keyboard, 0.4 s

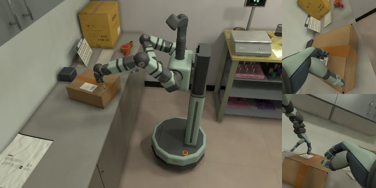R -112 877 1311, -79 52 -33, -61 -67 41, 12, tips 13 27 104, 18 52 105, 3 52 106, -10 53 102. L -317 920 1214, 7 100 -6, 44 -9 -89, 81, tips 13 11 103, 18 -89 104, 3 -90 105, -10 -90 102. Base. Camera 1895, -3 64 76, 100 4 0

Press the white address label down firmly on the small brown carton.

R> x1 L> a57 f2 w6 q16 l1
